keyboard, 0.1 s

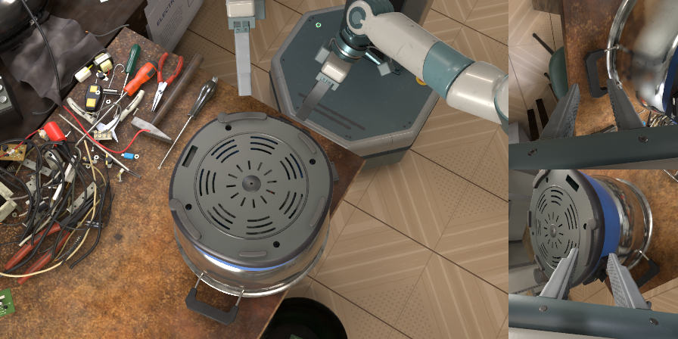R -16 1006 571, 5 72 -69, -5 69 72, 46. L 117 1174 610, -40 87 -29, -35 -44 -83, 44. Camera 1270, 0 93 37, 100 0 0

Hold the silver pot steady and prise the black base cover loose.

-
